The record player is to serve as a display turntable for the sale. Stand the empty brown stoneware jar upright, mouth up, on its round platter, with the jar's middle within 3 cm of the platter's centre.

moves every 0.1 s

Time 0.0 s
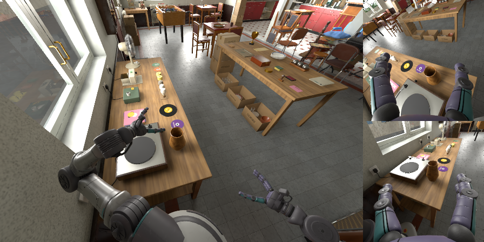C547 R559619285433523571572498569083t500450596i508549597m492549597e604605202 L475591331552531580568542440083t500550596i508451597m492451597e413615289

Lt500501499i500499499m500499499
Lt500509495i500490495m500490495
Lt500510494i500489494m500489494
hold
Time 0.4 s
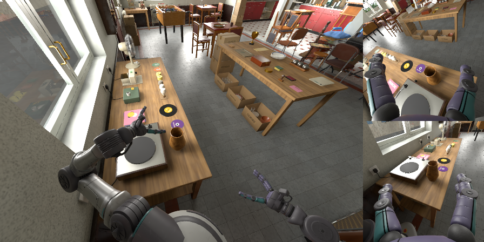C547 R559619285433523571573498569083t500450596i508549597m492549597e604605202 L475591331552531580568542440083t500558591i508442592m492442592e413615289

Li500496498m500496498
hold
hold
hold
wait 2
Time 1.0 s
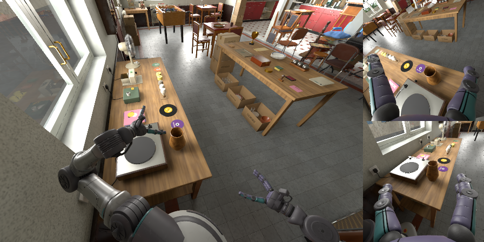C547 R559619285433523571572498569083t500450596i508549597m492549597e604605202 L475591331552531580568542440083t500560590i508439591m492439591e413615289

L501505504500499500500
L503511510499498499500
L505518517498497498500
L507526523497496497500
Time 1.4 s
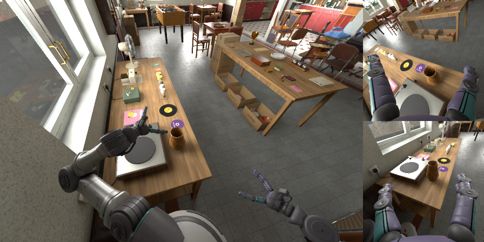C547 R559619285433523571573498569083t500450596i508549597m492549597e604605202 L476595335550532581570540441083t500560590i508439591m492439591e413616289

L508533528496494496500
L509538531496492496500
L510540530495491496500
L510542529494491495500
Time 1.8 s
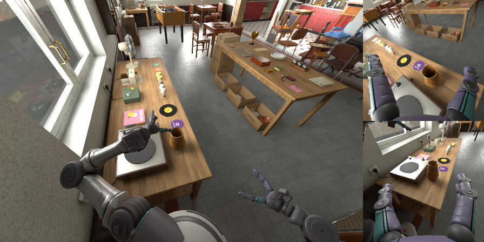C547 R559619285433523571573498569083t500450596i508549597m492549597e604605202 L480611348543534583578532446083t500560590i508439591m492439591e414616291

L509543527494491494500
L509544525494490494500
L508545523494489494500
L508546521494489493500
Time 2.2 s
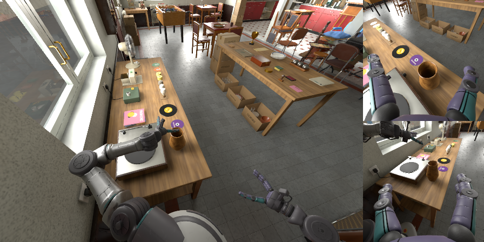C547 R559619285433523571573498569083t500450596i508549597m492549597e604605202 L484630359534539586588520456083t500560590i508439591m492439591e419614298

L508547518493489493500
L508547515493489493500
L507547512494489494500
L506545509494490495500
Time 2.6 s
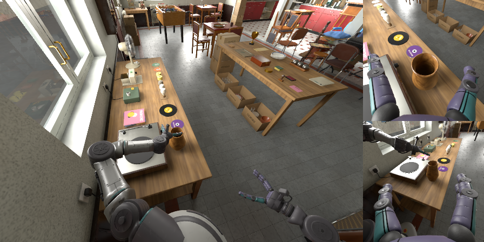C547 R559619285433523571573498569083t500450596i508549597m492549597e604605202 L487651366524544586595508469083t500560590i508439591m492439591e428614308

Re500500500 L505539506495492495500e518513513
L504531503496494496500
L502523501498496498500
L501515500499498499500
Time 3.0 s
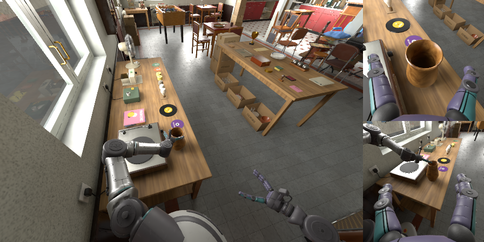C547 R559619285433523571573498569083t500450596i508549597m492549597e604605202 L488665368519548586598501478083t500560590i508439591m492439591e435619312

L501508500499499499500
hold
hold
hold
hold
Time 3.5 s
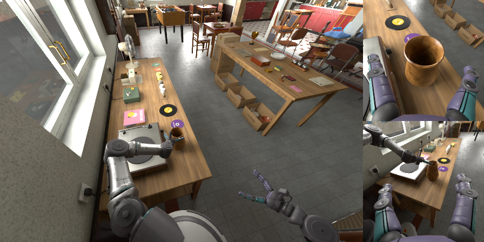C547 R559619285433523571572498569083t500450596i508549597m492549597e604605202 L488667368518549585598500479083t500560590i508439591m492439591e436619313

L501504505
L503510510
L505517516
L506520520
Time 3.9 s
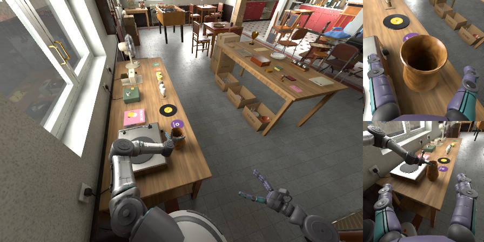C547 R559619285433523571573498569083t500450596i508549597m492549597e604605202 L490673373518549585598500479083t500560590i508439591m492439591e439621315

L506519520
L505516517
L503511513
L502507509
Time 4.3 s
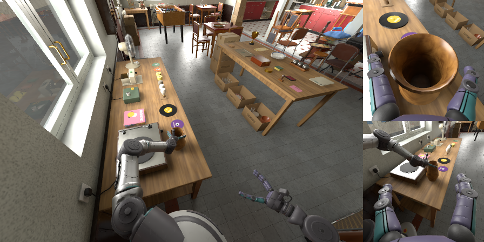C547 R559619285433523571572498569083t500450596i508549597m492549597e604605202 L492679380518549585598500479083t500560590i508439591m492439591e447625317

L501503505
hold
hold
hold
Lt500486506i500515505m500515505
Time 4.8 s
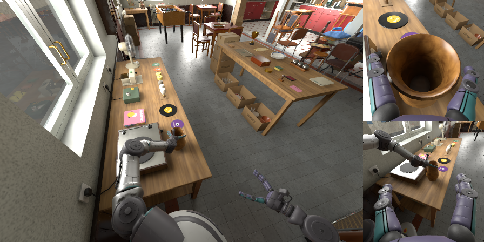C547 R559619285433523571573498569083t500450596i508549597m492549597e604605202 L492679381518549585598500479083t500560590i508440592m492440592e448626317

Lt500485506i500516505m500516505
Lt500487504i500513503m500513503
Lt500493502i500507501m500507501
L500500500t500499501i500501501m500506500
Lm500506500
Lt500492503i500509502m500505501
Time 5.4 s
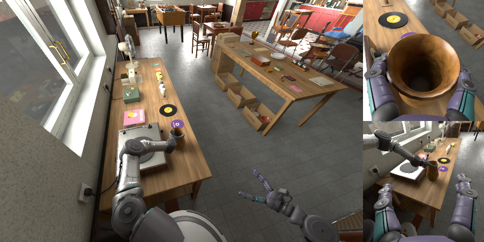C547 R559619285433523571572498569083t500450596i508549597m492549597e604605202 L492679381518549585598500479083t500550595i508453596m492457596e448626317

Lt500477505i500519503m500514503
Lt500464502i500528502m500524502
Lt500462501i500530502m500527501
Lt500463500i500531501m500528500
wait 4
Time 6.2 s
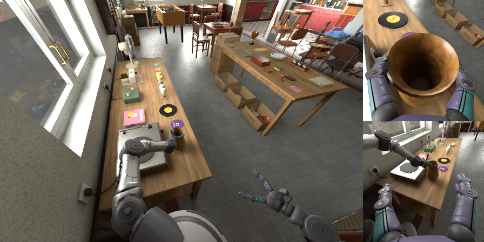C547 R559619285433523571572498569083t500450596i508549597m492549597e604605202 L492679381519549585598500479079t500547596i508454596m492458597e448626317

hold
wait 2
L500494500
L500487500
L500476501501498500500
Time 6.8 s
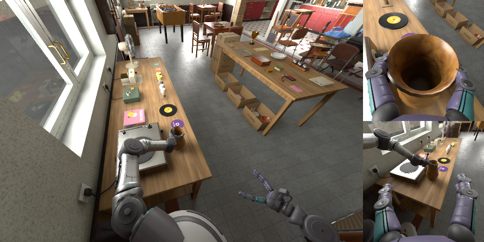C548 R559619285433523571572498569083t500450596i508549597m492549597e604605201 L492676380518549585598500479079t500547596i508454596m492458597e447624317

L500467499501497500500
L499455498501496500500
L497449497501494500500
L487449494501492500500
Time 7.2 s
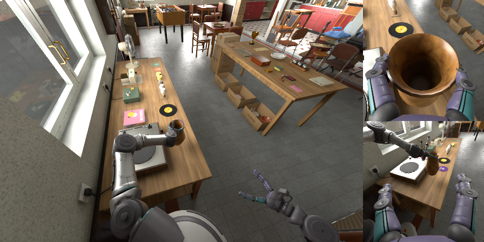C548 R559619285433523571572498569083t500450596i508549597m492549597e604605202 L491658380511548587599500487079t500547596i508454596m492458597e444616316

L476454491501492500500
L463466487502491500500
L454480485502491500500
L449491484501491500500
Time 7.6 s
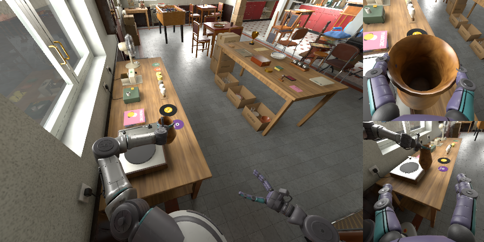C548 R559619285433523571572498569083t500450596i508549597m492549597e604605202 L474647375500547588600500500079t500547596i508454596m492458597e431611309

L449496483501490500500
L449498483501490501500
L449498484502491501500
L449499484502491500500
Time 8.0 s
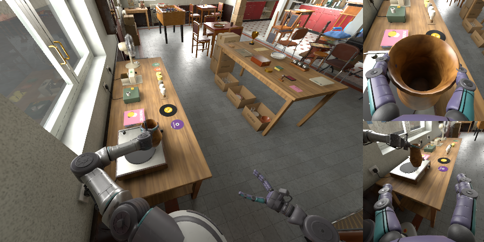C548 R559619285433523571572498569083t500450596i508549597m492549597e604605202 L451647368487545588599500514079t500547596i508454596m492458597e417616296

L451499484501492500500
L457501486501493500500e484510469
L464505488501495500500t500465500m500529500
L473510490501496500500
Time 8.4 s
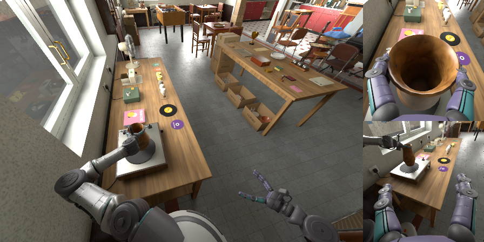C548 R559619285433523571572498569083t500450596i508549597m492549597e604606202 L434649363479544587597500523079t500547596i508454596m492458597e410622282

L482513493
L491513496
L497510498
L500504498
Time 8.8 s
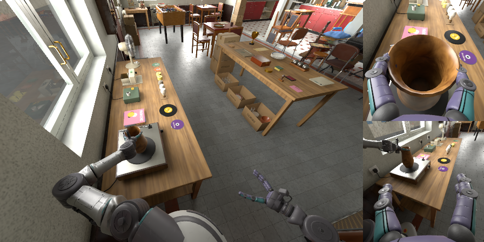C548 R559619285433523571572498569083t500450596i508549597m492549597e604606202 L430655361478544587597500524079t500547596i508454596m492458597e409623279

hold
hold
hold
hold
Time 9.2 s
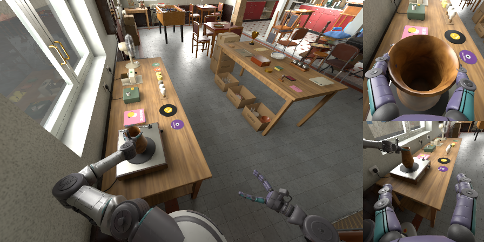C548 R559619285433523571572498569083t500450596i508549597m492549597e604605202 L430655361478544587597500525079t500547596i508454596m492458597e409623279

hold
hold
Lt500471502i500527502m500526501
L501500499t500474502i500525502m500523501
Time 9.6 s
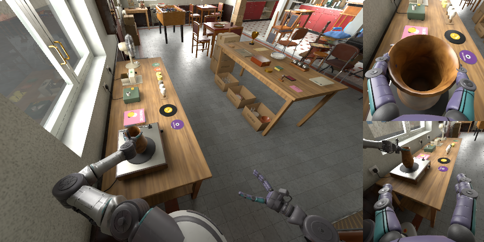C548 R559619285433523571572498569083t500450596i508549597m492549597e604605202 L430655361478544587597500525079t500547596i508454596m492458597e409623279

L501502499t500477502i500523502m500521501
L500503499t500479503i500521502m500519501
L500503499t500480503i500519502m500518501
L501503499500499500500t500481504m500516502
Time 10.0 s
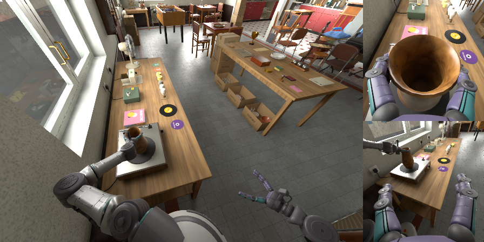C547 R559619285433523571572498569083t500450596i508549597m492549597e604606202 L430657361478544587597500525080t500548596i508455597m492459597e409623280

L500505500i500517503
L500507501500500500500t500482504m500515502
L500498500i500516503
hold
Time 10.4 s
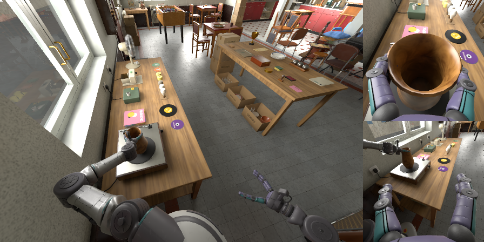C547 R559620286433523571573498569083t500450596i508549597m492549597e604606202 L430657361478544587597500525079t500548596i508455597m492459597e409623280

hold
hold
hold
L500498500
Lt500502500i500498500m500500501
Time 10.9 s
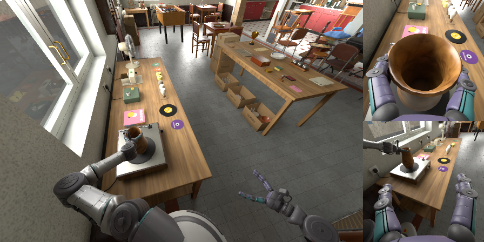C548 R559619285433523571573498569083t500450596i508549597m492549597e604606202 L430657361478544587597500525079t500548596i508456597m492459597e409623280

Lt500508497i500493498m500495499
Lt500509495i500489495m500490497
Lt500511493i500489495m500489496
L500502501t500507496i500493497
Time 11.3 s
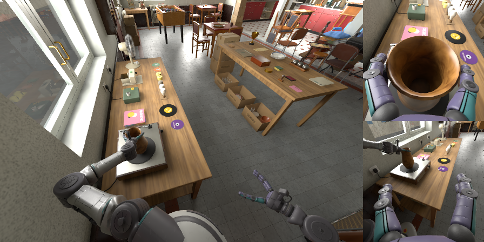C547 R559619285433523571572498569083t500450596i508549597m492549597e604606202 L430657361478544587597500525083t500558591i508446593m492450595e409623280

Lt500502499i500497499m500495498
Li500498500m500497499
Li500498499m500497499
Li500498499m500497499
Lm500497499
Lm500497499
Lm500497499
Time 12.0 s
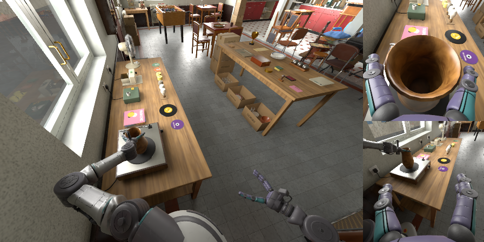C547 R559619285433523571572498569083t500450596i508549597m492549597e604606202 L430657362478544587597500525083t500560590i508440591m492441592e409623280

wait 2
Lm500499499
L499500500m500498499
Lm500497498
hold
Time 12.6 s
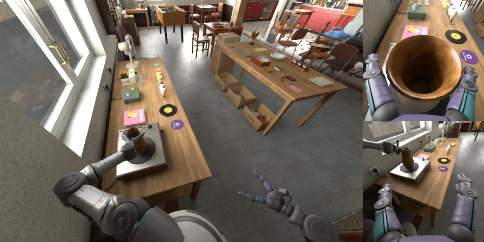C547 R559619285433523571572498569083t500450596i508549597m492549597e604606202 L430657362478544587597500525083t500560590i508440591m492438590e409623280

Lm500499499
hold
Lm500501501
L501499496m500502501
L502497492
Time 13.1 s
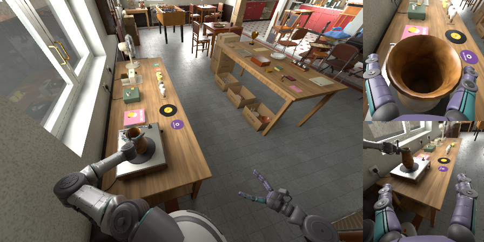C547 R559619285433523571572498569083t500450596i508549597m492549597e604606202 L430657361478544587597500525083t500560590i508440591m492438590e409623280

L503491486499500500500
L505485480497500500500
L506478476495500499500
L506470476494500498500
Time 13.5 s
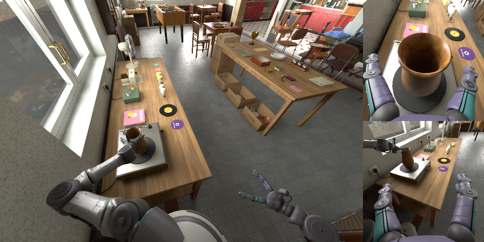C547 R559619285433523571572498569083t500450596i508549597m492549597e604606202 L432651353478547585597500525083t500560590i508440591m492440591e407624273

L505468478493500498500
L505471481494500499500
L504477485496500499500
L503484490497500499500
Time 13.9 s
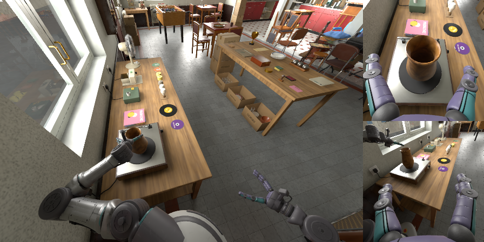C547 R559619285433523571572498569083t500450596i508549597m492549597e604606202 L434639345479555581597500525083t500560590i508440591m492440591e407623269

L501490494
hold
hold
hold
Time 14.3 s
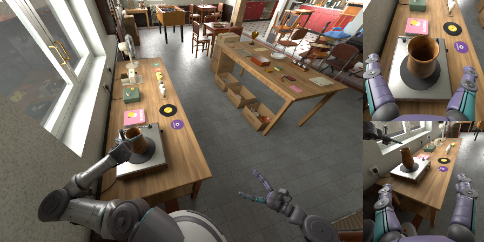C547 R559619285433523571572498569083t500450596i508549597m492549597e604606202 L434637343479556580597500525083t500560590i508440591m492440591e406623269

hold
hold
hold
hold
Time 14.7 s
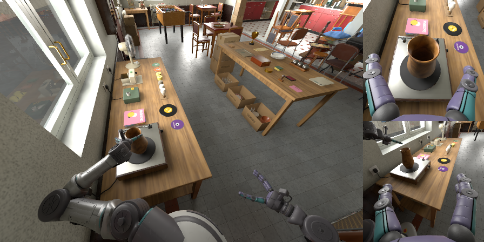C547 R559619285433523571572498569083t500450596i508549597m492549597e604606202 L434637343479556580597500525083t500560590i508440591m492440591e407623269

hold
hold
hold
hold
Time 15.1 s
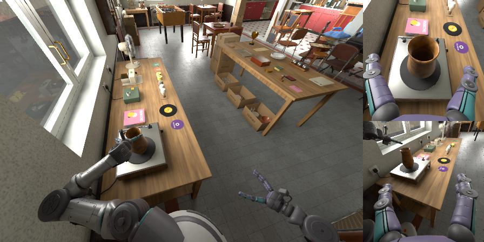C547 R559619285433523571572498569083t500450596i508549597m492549597e604606202 L434637343479556580597500525083t500560590i508440591m492440591e407623269

done
